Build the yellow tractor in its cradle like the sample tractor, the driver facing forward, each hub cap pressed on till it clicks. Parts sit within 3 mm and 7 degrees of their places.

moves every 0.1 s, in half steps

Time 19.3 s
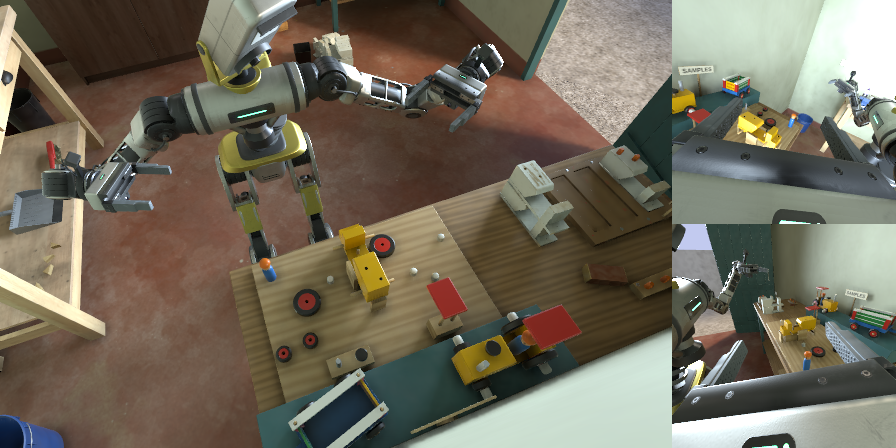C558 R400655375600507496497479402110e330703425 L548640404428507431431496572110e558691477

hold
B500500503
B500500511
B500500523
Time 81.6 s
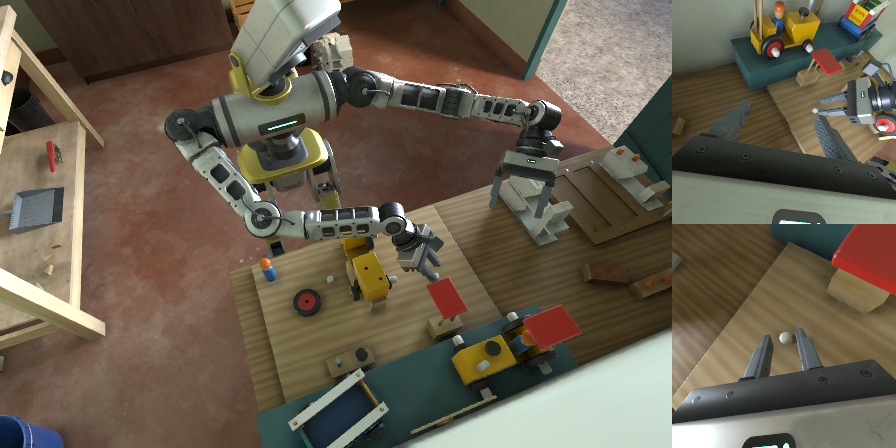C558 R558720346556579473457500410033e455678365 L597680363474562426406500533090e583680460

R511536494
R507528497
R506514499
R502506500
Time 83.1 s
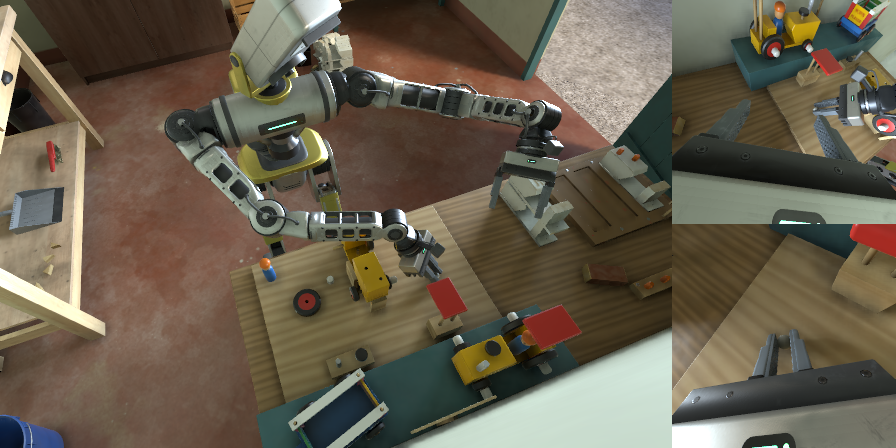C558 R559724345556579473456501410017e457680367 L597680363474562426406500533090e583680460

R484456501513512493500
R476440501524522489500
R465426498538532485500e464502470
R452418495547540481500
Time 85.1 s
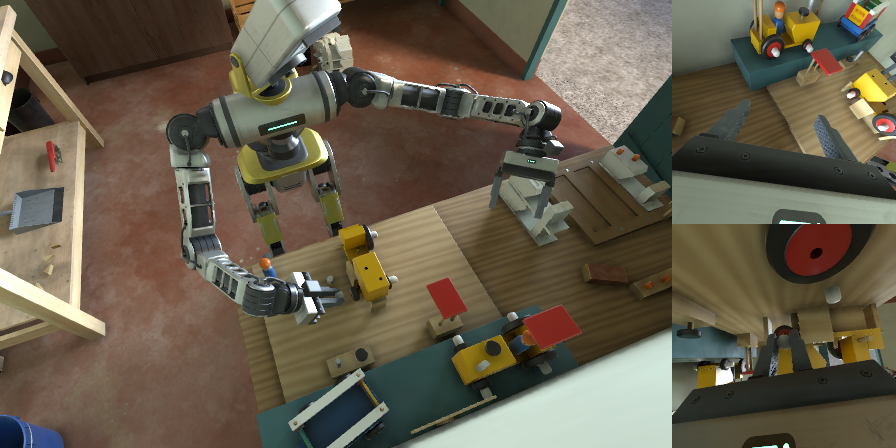C558 R495714330574563523466506594017e407707363 L597680363474562426406500533090e583680460

R515528505519510503500
R513512504508504500500
R509502502
hold
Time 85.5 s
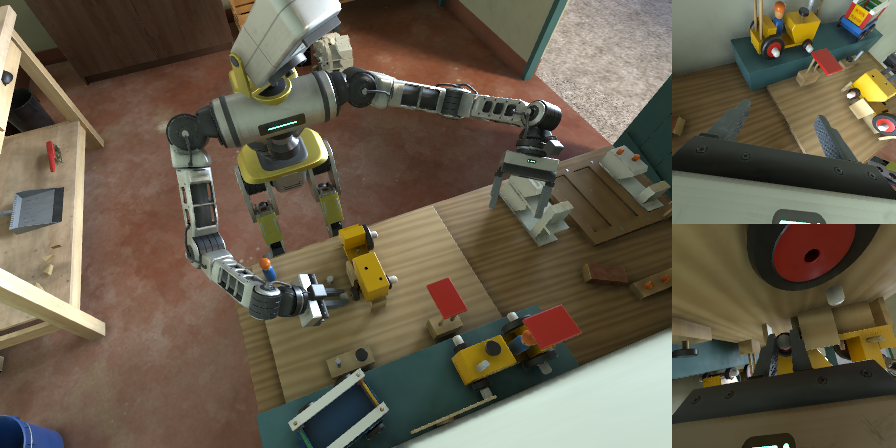C558 R498716330575561524469500595017e409708364 L597680363474562426406500533090e583680460

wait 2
R502498500
R504498499
R508498500500500502500
R511500502
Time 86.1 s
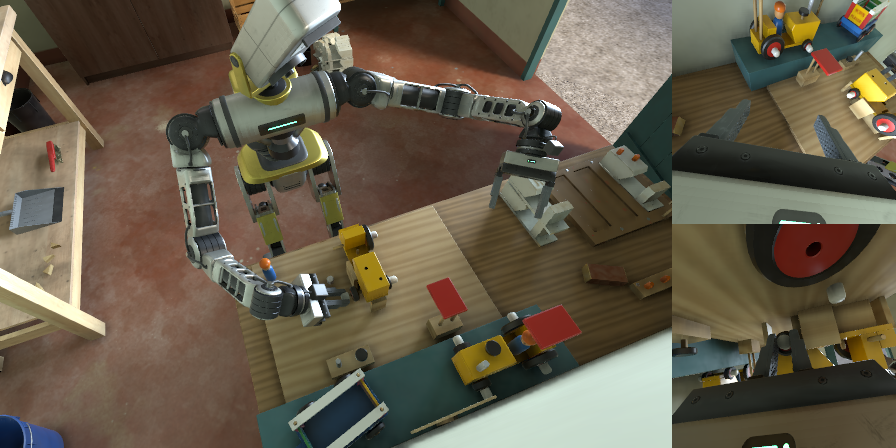C558 R499716330575562524469500595017e409708364 L597680363474562426406500533090e583680460

R509500502
R509500502
R509500502
R511500504
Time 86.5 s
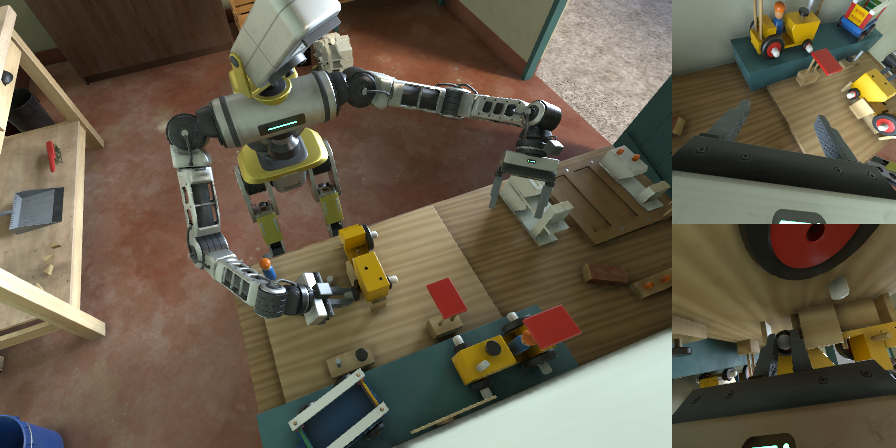C558 R501716331575562524469499595017e411708364 L597680363474562426406500533090e583680460

R511500504
R511500504
hold
hold
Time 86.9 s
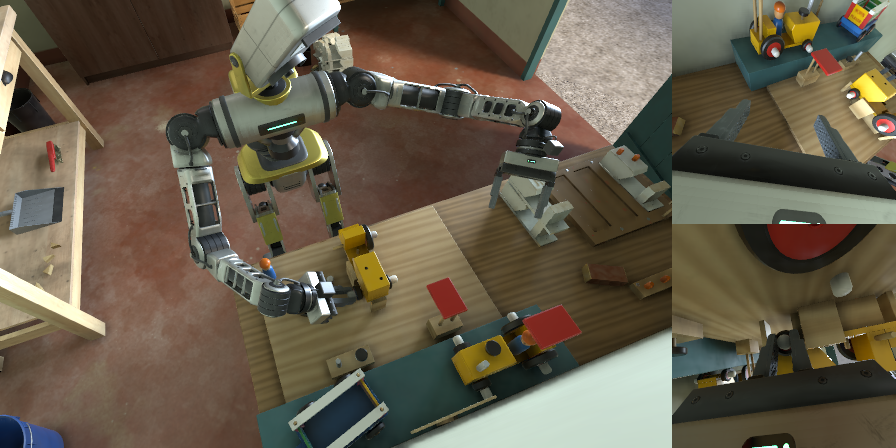C558 R502716331574562524469500595017e412708364 L597679363474562426406500533090e583680460

hold
R509500502
R513500504
R516500507
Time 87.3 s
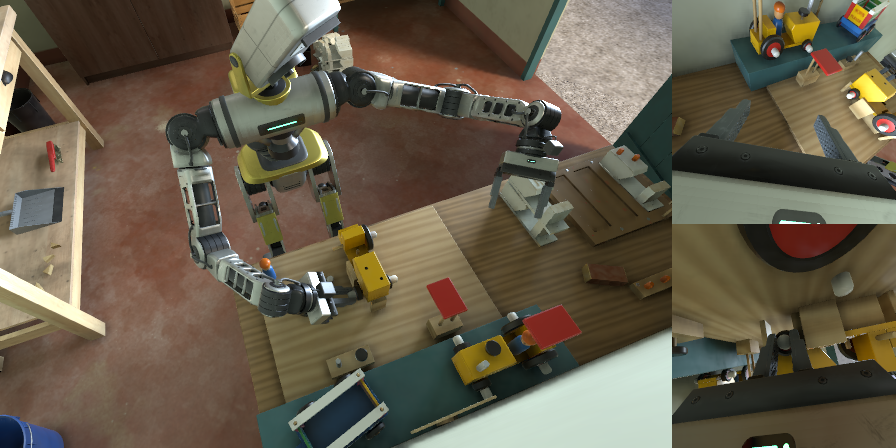C558 R502716331574562524470500595017e412707364 L597679363474562426406500533090e583680460

R518500509
R516498509500500498500
R514498508
hold
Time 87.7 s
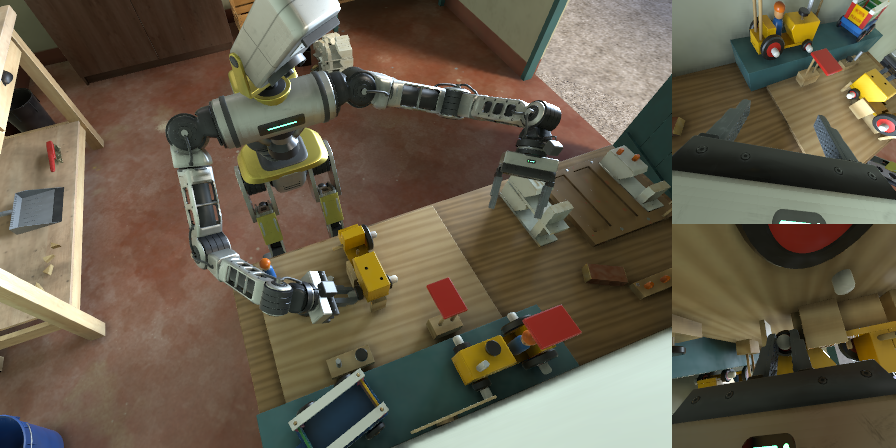C558 R503716331574563524470500595017e413707364 L597679363474562426406500533090e583680460

hold
R509500506
R505500505
R503500504
R500500502500498498510
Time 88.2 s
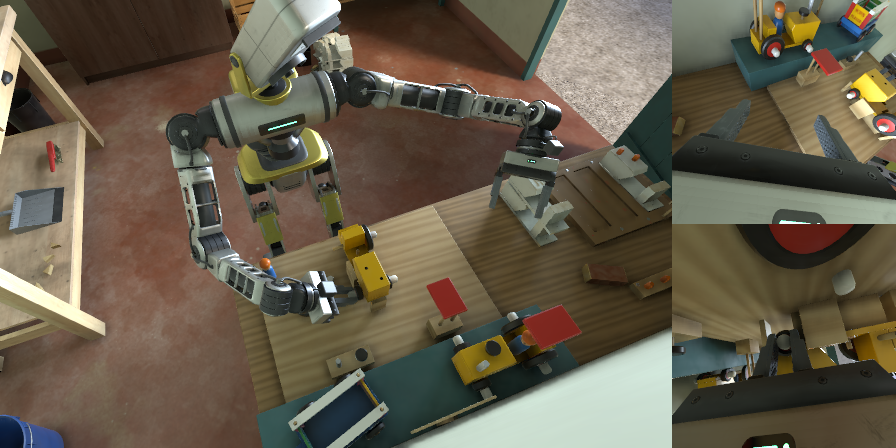C558 R503716331575562524470500595020e412708364 L597680363474562426406500533090e583680460

R500500502500498498507
R498500500500500500500
R489498498
R477494494500498502500
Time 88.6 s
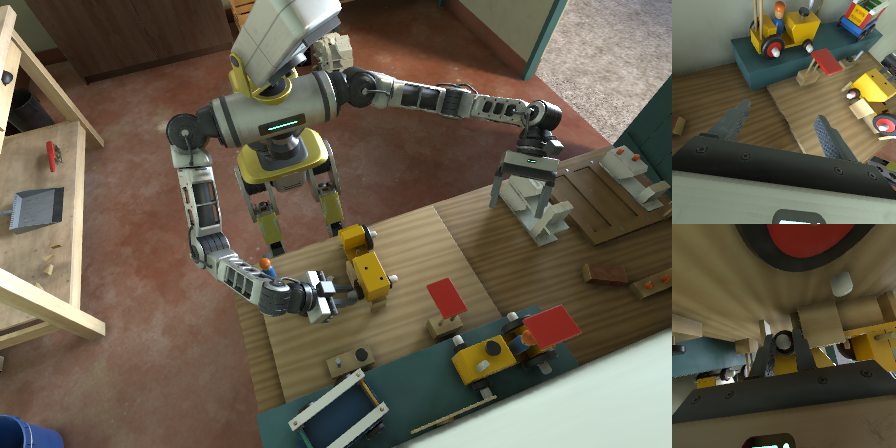C558 R502716331574562524469500595024e412708364 L597680363474562426406500533090e583680460

R453488490497492505500
R431482491494484509535
R410478497489474516500
R396476501486466523534
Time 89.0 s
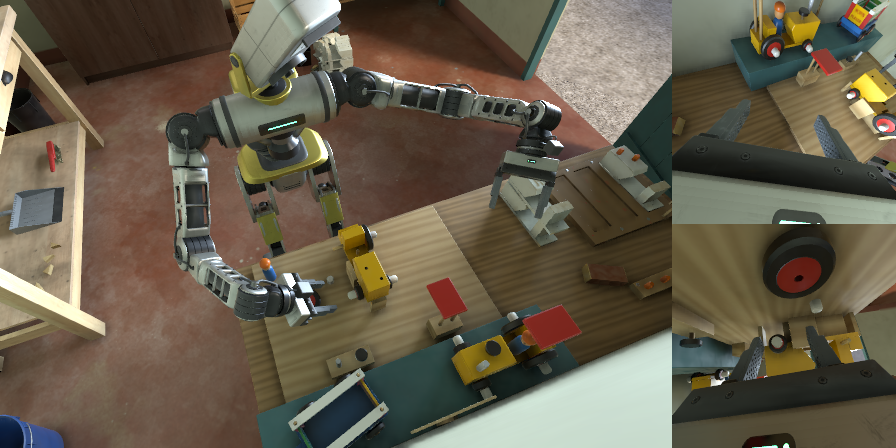C558 R485712330564571530455503589069e404704360 L597680363474562426406500533090e583680460

R400482507486462525500e454454470
R412492510490462522500e450450473
R435502510493470516500e456458482
R458508506496482511500e468470490
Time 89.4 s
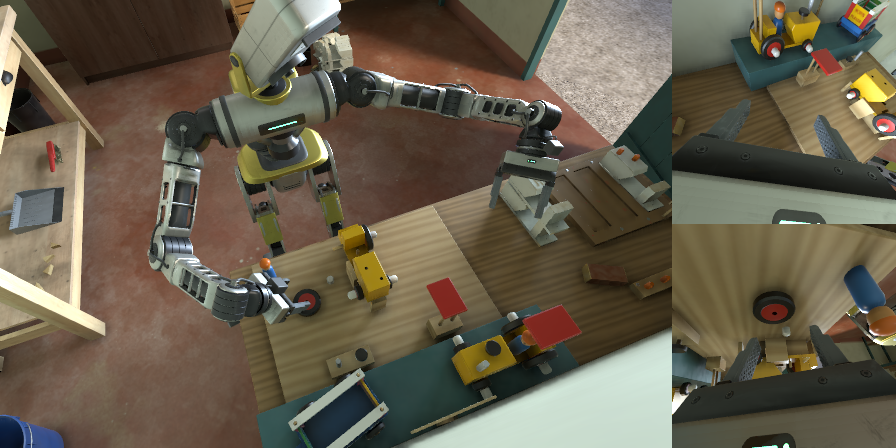C558 R468710332545581538435501576069e393694355 L597679363474562426406500533090e583680460

R480506504497490507500e485484495
Re495494497
hold
hold
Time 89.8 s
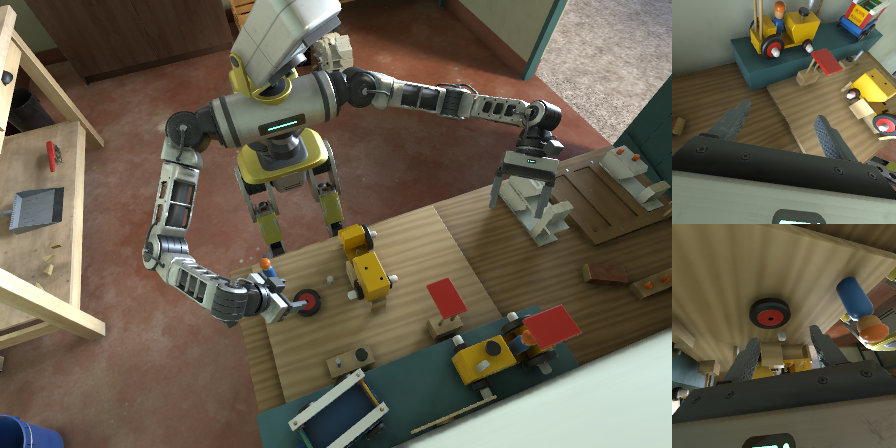C558 R467711332542582538433500574069e391692354 L597680363474562426406500533090e583680460

R505498507497490496500e499492496
R514496518493478493500e500484492
R522494530486462490500e510486490
R528492541481446485500e518480486
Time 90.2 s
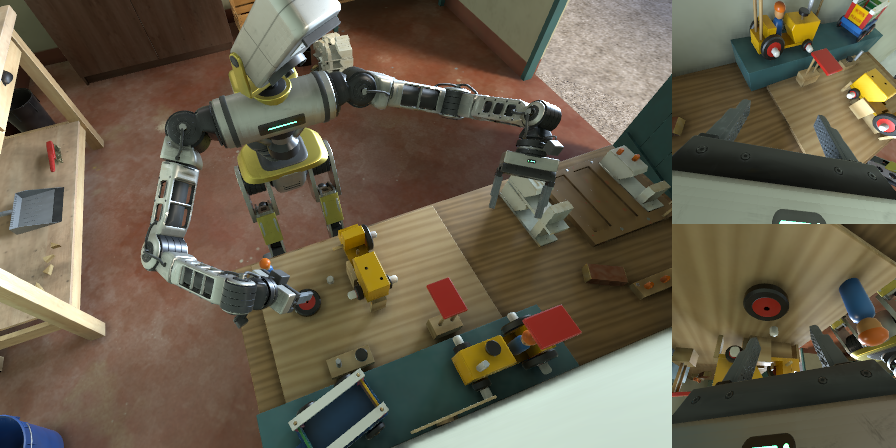C558 R470710337538583541418510557069e392689353 L597680363474562426406500533090e583680460

R532492553479432484500e526482487
R533490559478426482500e530476484
R532490559478422480500e530480486
R527492558480422479500e530472484
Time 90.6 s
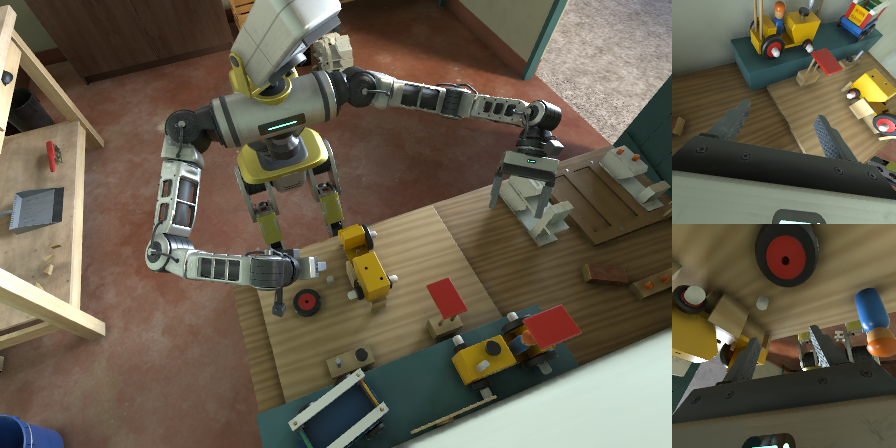C558 R477708350525586545404528501069e398685349 L597680363474562426406500533090e583680460

R521494559482422479500e530472486
R517494558484420481500e530472488
R513496559486420480500e535478491
R511496557486420482500e535474491
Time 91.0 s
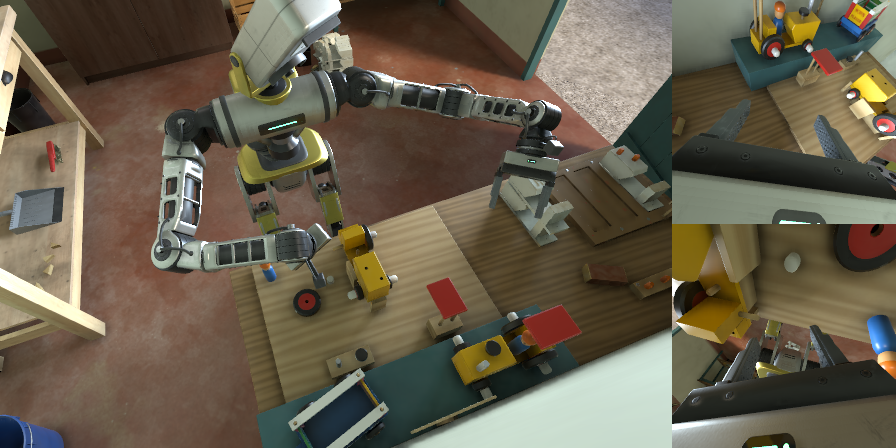C558 R481707363511589545427538443069e405679347 L597680363474562426406500533090e583680460

R504498556488420482500e531464490
R502500553493420483500e531464492
R497500551495418485500e533464494
R495502550495418487500e538470497
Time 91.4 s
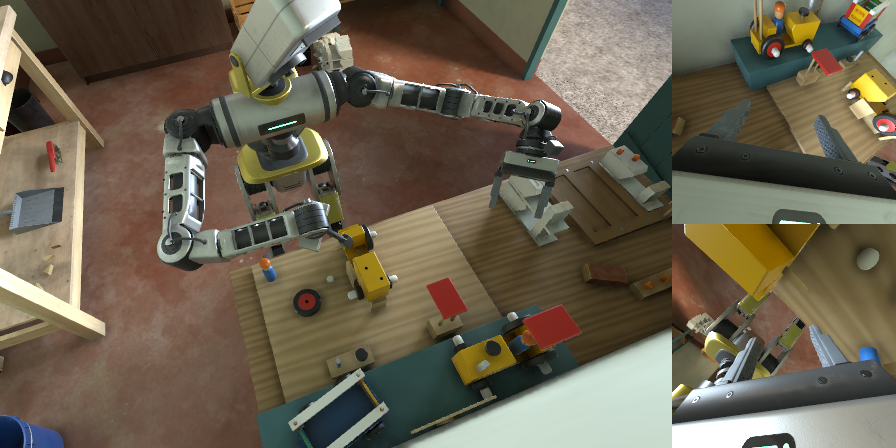C558 R481707375494591541479539410069e413671345 L597680363474562426406500533090e583680460

R491502549497418486500e538468499
R486504545500418488500e533470500
R483504542502418491500e535466502
R481506538503418493500e537458503
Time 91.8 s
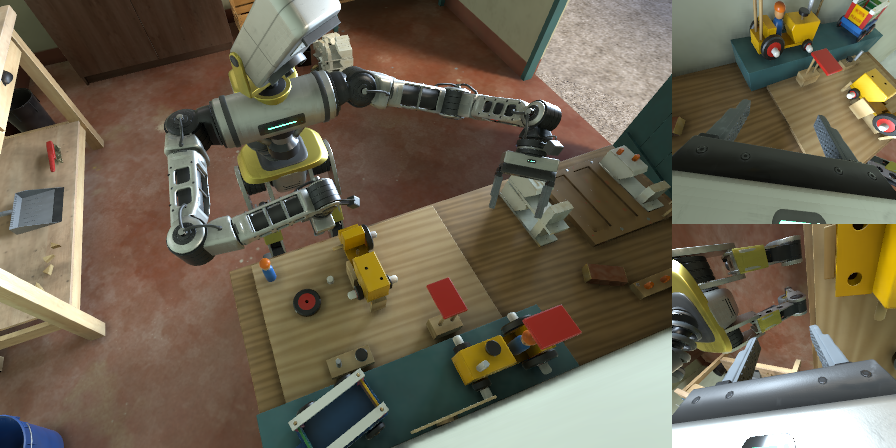C558 R478708385478592532539538416069e421664345 L597680363474562426406500533090e583680460

R476506535505418495500e536466505
R473506531508416499500e536468507
R471506528511416502500e538466509
R468508524511418504500e539460513
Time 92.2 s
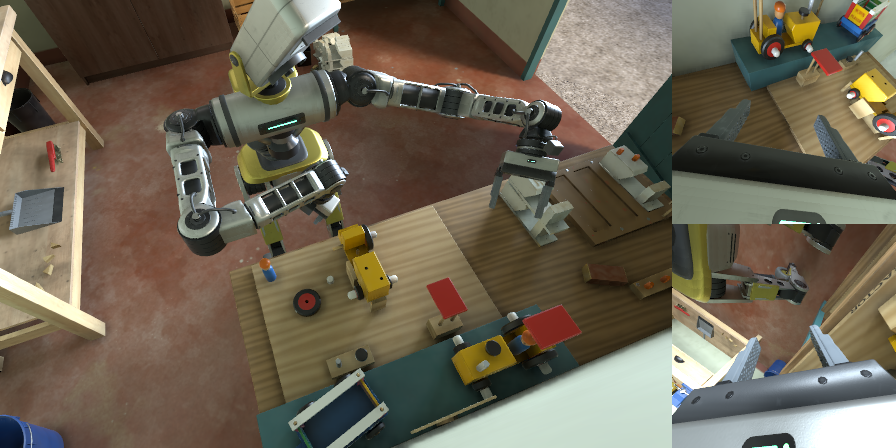C558 R472709391462591518581542459069e429656347 L597680363474562426406500533090e583680460

R465508521514420508500e535458514
R465506517516420509500e534458516
R462506513519420513500e534468518
R459504510519420517500e536472520
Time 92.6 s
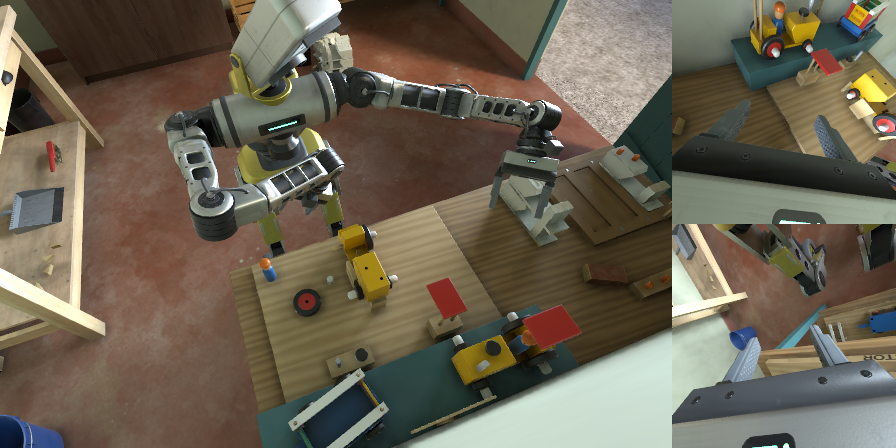C558 R464711395449586501585551517069e437647350 L597679363474562426406500533090e583680460

R458504504520422521500e537464524
R457504500521424525500e532474520
R457502496524426528500e533480524
R456500492524428532500e528486519
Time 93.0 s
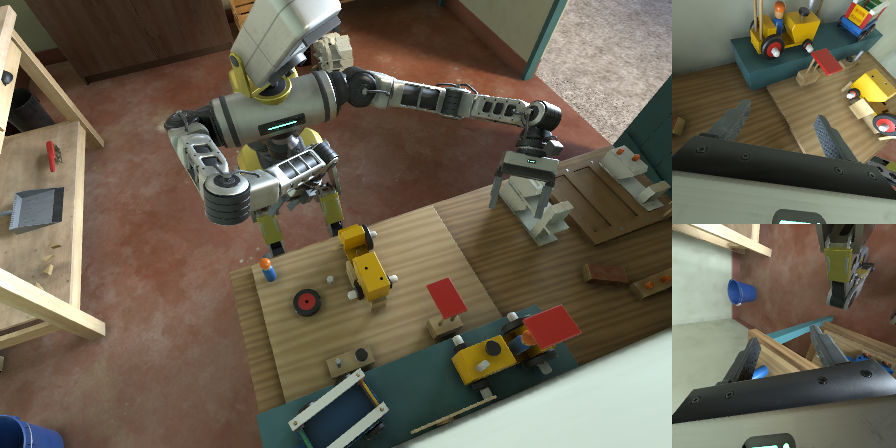C558 R454712395438576481548557567069e444642355 L597680363474562426406500533090e583680460

R455498488525430536500e528494519
R454496484526432542500e528492521
R454494480527436546500e523500516
R455492478527438548500e518510509
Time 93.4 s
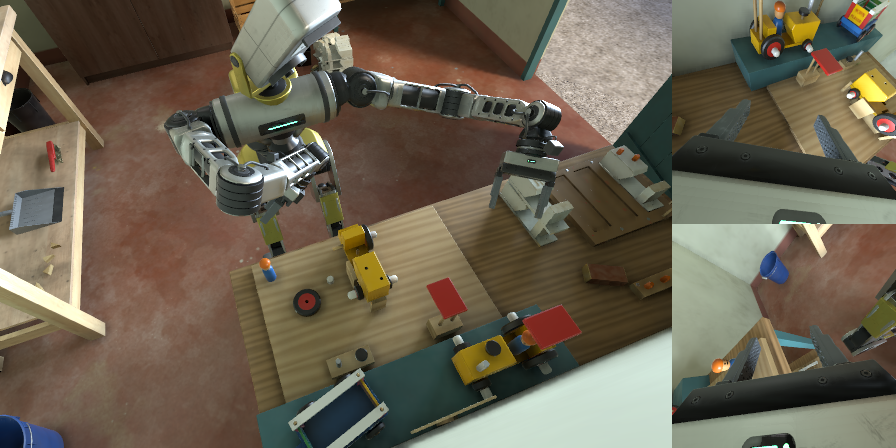C558 R444711391431560460490546588069e450641359 L597680363474562426406500533090e583680460

R455492476528442552500e523500516
R456492474527446556500e526502520
R462494473526454554500
R467498476523462549500
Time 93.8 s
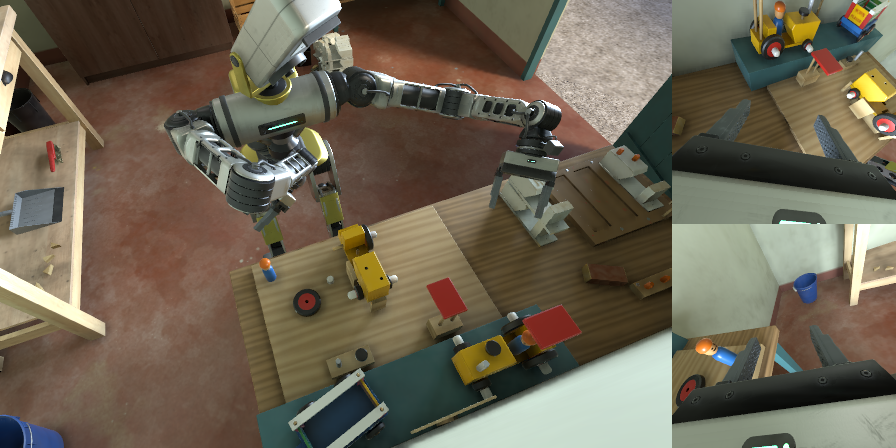C558 R434709385429542444444515582069e454643362 L597680363474562426406500533090e583680460

R476500480515472536500
R486502488509482525500
R493502495504492511500
R498502498503498504500
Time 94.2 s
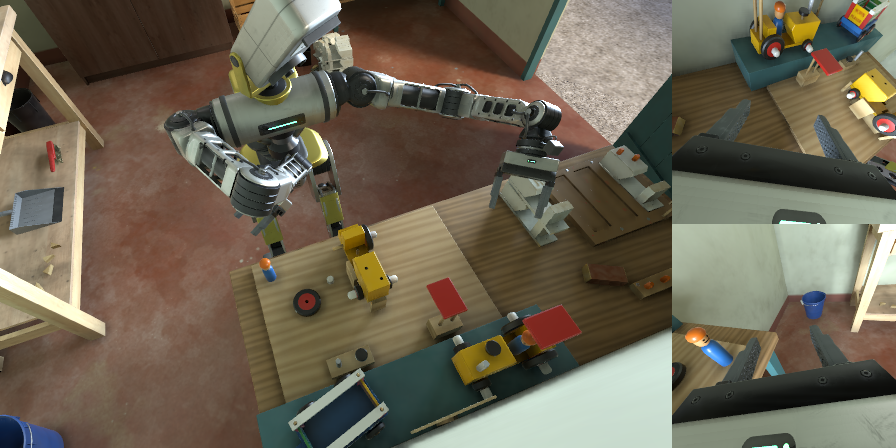C558 R431710383430534437433500575069e456647362 L597680363474562426406500533090e583680460

hold
hold
R502500500494506491500
R502500502486514482500
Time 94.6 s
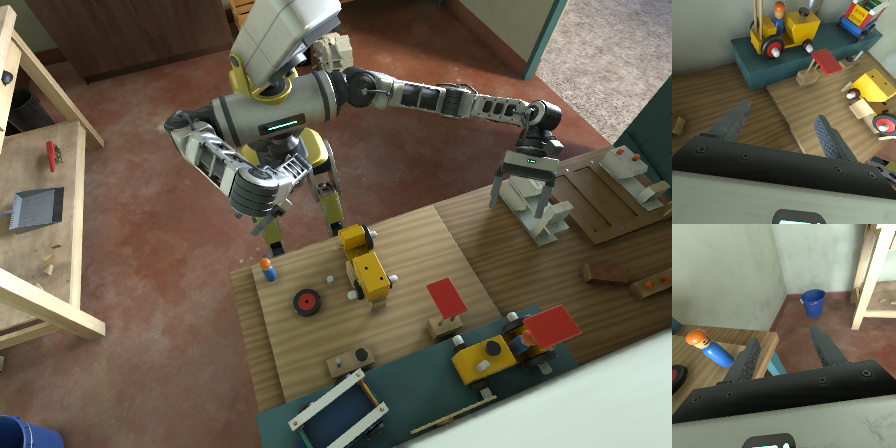C558 R432710383429535439436505577069e455647362 L597680363474562426406500533090e583680460

R502502502478524470500
R504504501470532459500
R506504501462538452500
R509504502458544451500e485462497
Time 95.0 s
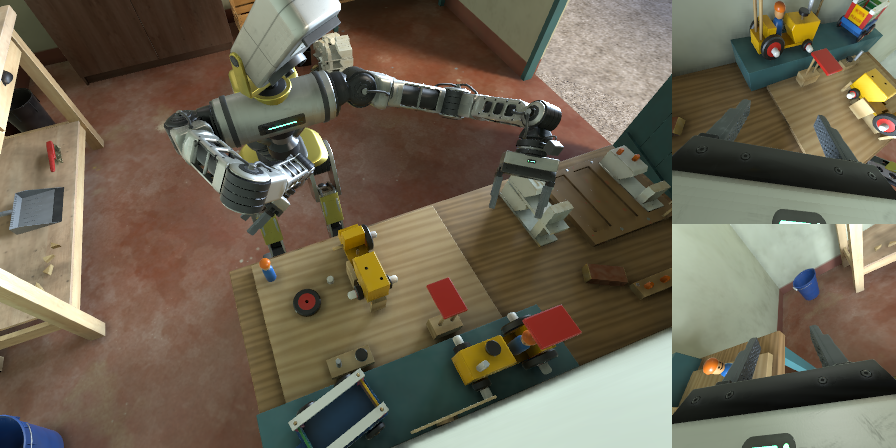C558 R433711383427544447464541584069e452642360 L597680363474562426406500533090e583680460

R511502502458550449500e479458498
R510502500456552451497e477460496
R510502498457552453500
R510500498455554456500
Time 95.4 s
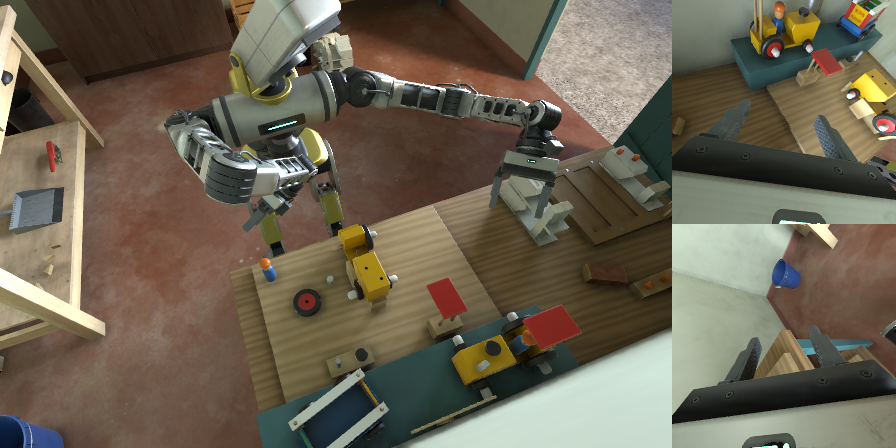C558 R435711383427556460517571568066e448633360 L597680363474562426406500533090e583680460

R512500498455556458497
R511500496456558460494
R511498496456560461500
R513498495456560463500e472458503
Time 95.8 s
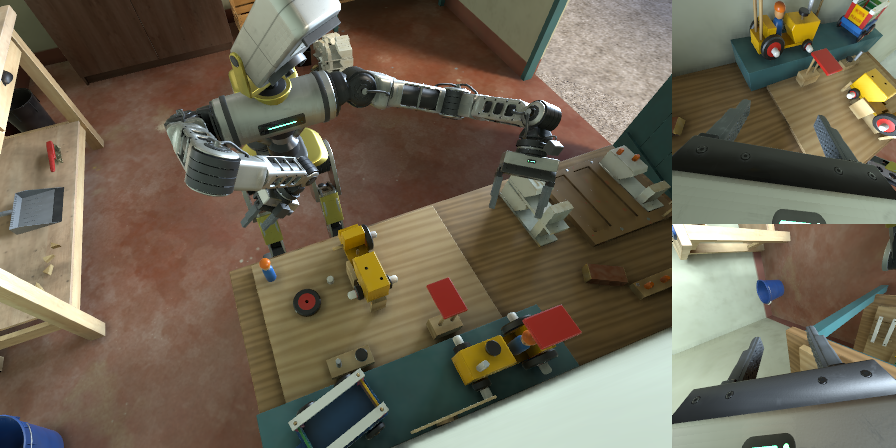C558 R438711382431566472562575524060e442625359 L597680363474562426406500533090e583680460

R515496493459562465500e473460507
R515496491459564467495e471464508
R512496490460566469500
R512494490460566471497
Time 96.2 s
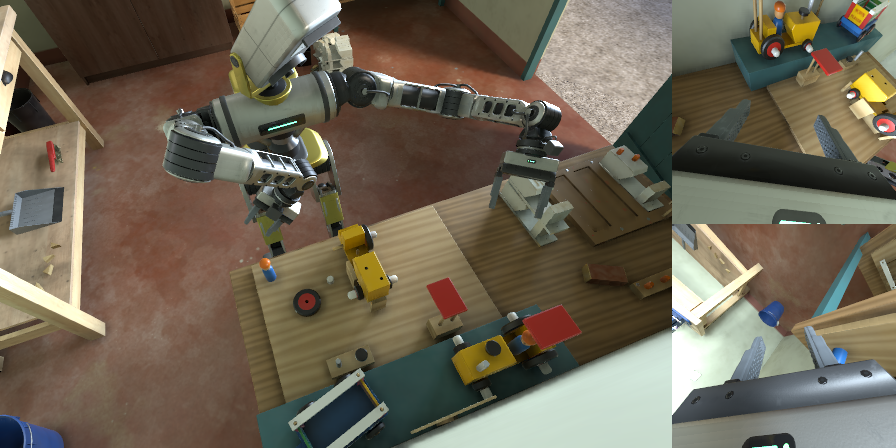C558 R441710380437576483576556467052e435617361 L597680363474562426406500533090e583680460

R514494489460568473500
R514494487462568473500
R514492487463570474500e472464515
R512490486465572478495e475464519
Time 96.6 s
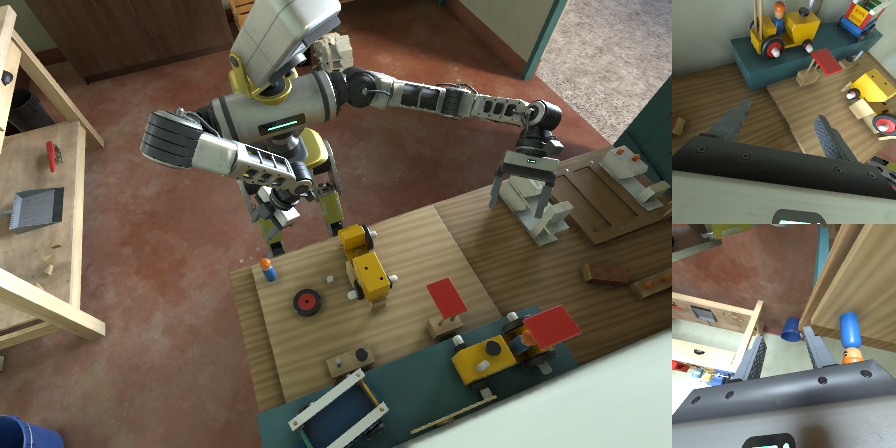C558 R444708378446584491553526419047e429610363 L597679363474562426406500533090e583680460

R511490484465572478500
R513490483468574480500
R513490481470574481500
R510490480470574481500
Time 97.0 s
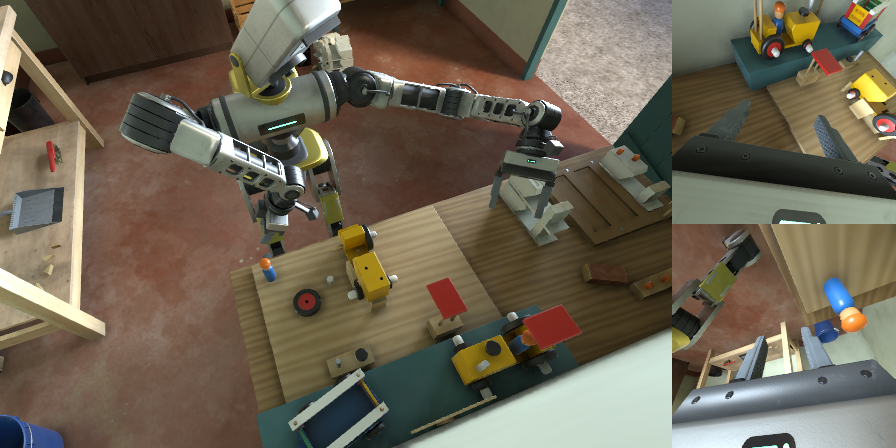C558 R447706373456590498502499400047e423604367 L597680363474562426406500533090e583680460

R508488480470576483500
R508486480472578483497e465486507
R510486478474578482500e444508482
R507488474477578484500e433524466
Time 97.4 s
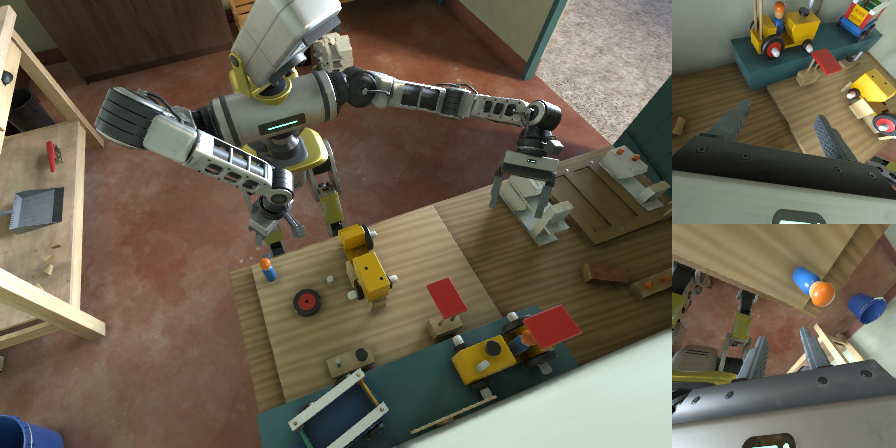C558 R449703369469595502445483418044e414602368 L597680363474562426406500533090e583680460

R505488475479578486500e432532464
R505486475481578487500e436532471
R503486473481580487500e439530479
R503486473483582487500e442526486
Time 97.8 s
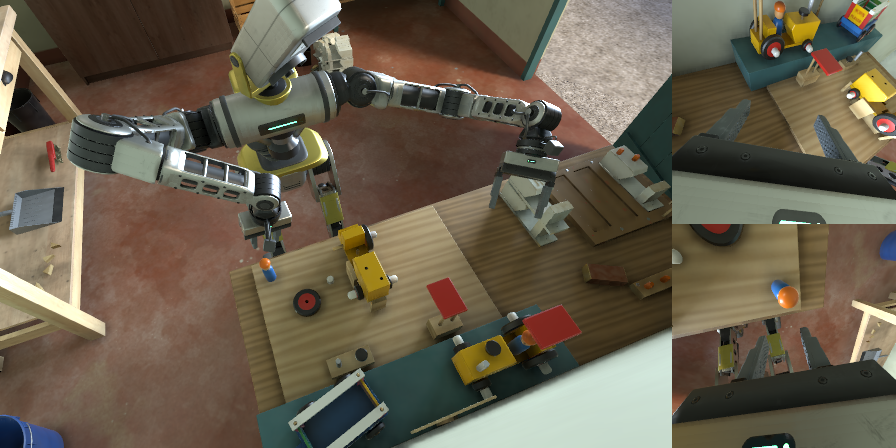C558 R449700363481598503407483468044e399608361 L597680363474562426406500533090e583680460

R501486471485582487500e448518494
R501486471487580486500e451518497
R499490472487580486500e453520499
R496494470490580488500e457522498
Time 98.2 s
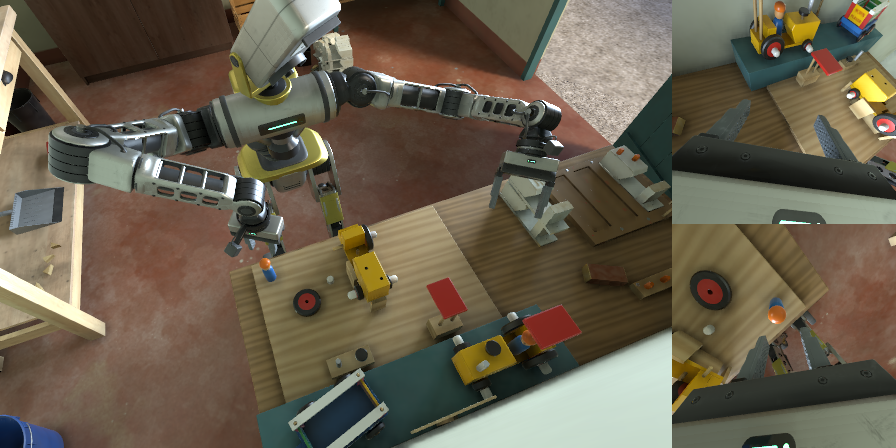C558 R449697356493600502405493529044e388613360 L597680363474562426406500533090e583680460

R497500474494570489500e462526495
R496508478496556491500e470526493
R497514486497538494500e483516495
R499514492497522496500
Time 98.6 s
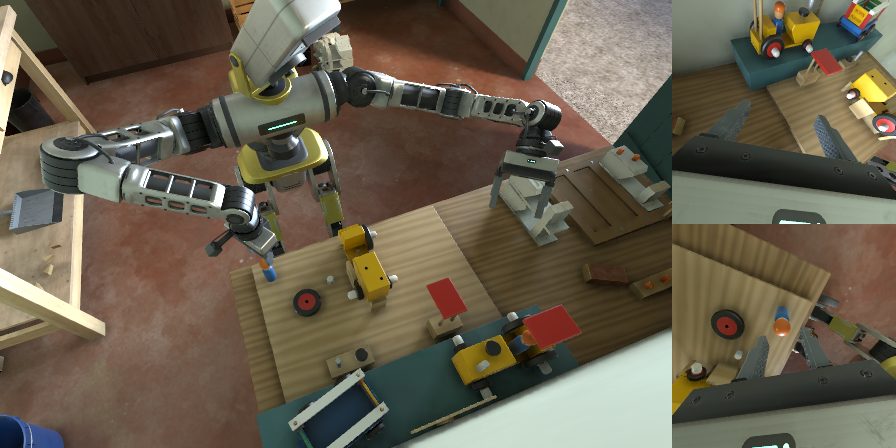C558 R449699352500600500422500562044e382618359 L597680363474562426406500533090e583680460

hold
R500502498500502500500
hold
hold
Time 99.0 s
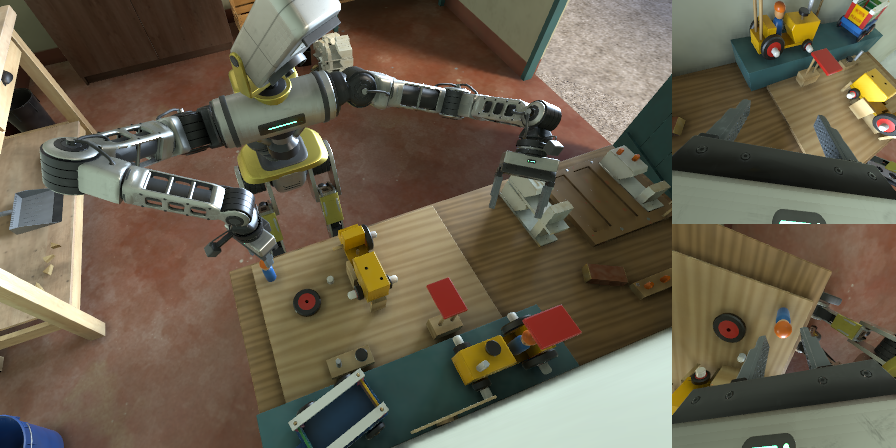C558 R448700352500600500423500564044e382618359 L597680363474562426406500533090e583680460

R500510500
R500520500e500518490
R502530500e499530482
R502536498498500500500e501528482
